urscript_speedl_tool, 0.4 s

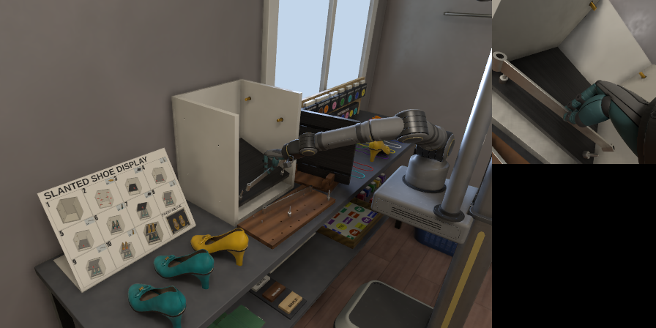R 91 614 1165, -22 96 19, -72 -29 63, 0, tips 13 31 105, 20 42 105, 5 44 105. Base. Camera 773, 1 45 89, 100 -2 0

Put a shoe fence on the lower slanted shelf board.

speedl(in_tool([-0.002, 0.003, 0.006, -0.04, -0.02, 0.14]), a=5)
rq_move(255)
set_thumb([0.000, 0.000, 0.000])
set_index([0.000, 0.000, 0.000])
set_middle([0.000, 0.000, 0.000])
set_base([0.000, 0.000, 0.000])
